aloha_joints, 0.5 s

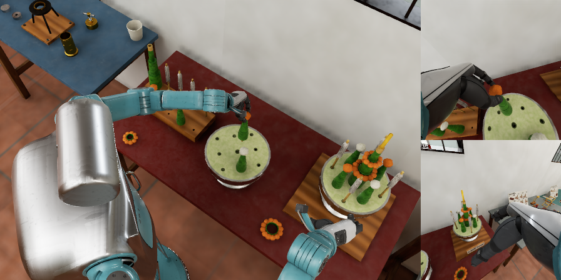R joints 75 50 -44 98 -114 76 -113, 573 -236 552, 17 55 -82, 96 -29 0, 96, tips 15 -12 123, 21 106 124, 4 106 125. L joints 43 31 -34 104 13 -98 87, 558 256 345, 26 -21 -94, -63 -77 0, 11, tips 20 -28 125, 21 -70 126, 5 -40 64. Torso joints 439. Camera 165 -466 1533, 18 48 -86, 94 -33 1
[0.748, 0.538, -0.602, 1.819, 0.221, -1.712, 1.527, 0.12, 0.020, -0.028, 0.125, 0.021, -0.070, 0.126, 0.005, -0.040, 0.064, 1.302, 0.874, -0.766, 1.717, -1.992, 1.330, -1.966, 1.00, 0.015, -0.012, 0.123, 0.021, 0.106, 0.124, 0.004, 0.106, 0.125, 0.439]

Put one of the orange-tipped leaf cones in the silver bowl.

[0.818, 0.420, -0.661, 1.641, 0.164, -1.634, 1.528, 0.00, 0.021, -0.041, 0.121, 0.020, -0.059, 0.124, 0.005, -0.040, 0.064, 1.302, 0.874, -0.766, 1.716, -1.990, 1.329, -1.968, 1.00, 0.015, -0.012, 0.123, 0.021, 0.106, 0.124, 0.004, 0.106, 0.125, 0.439]
